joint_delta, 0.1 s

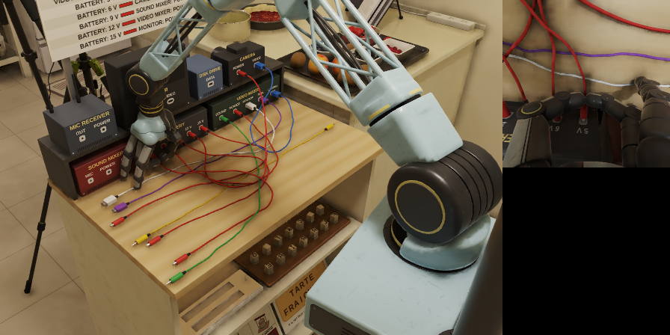R joints 16 51 16 88 -25 39 -68, 827 -80 27, 8 -6 -100, 16 99 -4, 0, tips 0 -13 158, 30 94 177, 0 7 161, -30 95 177. Torso joints 493. Camera -56 687 832, 48 -66 -59, -81 -59 0

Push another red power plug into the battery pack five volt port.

R500495500503495496495500t500507496i500500500m500490493r500499500
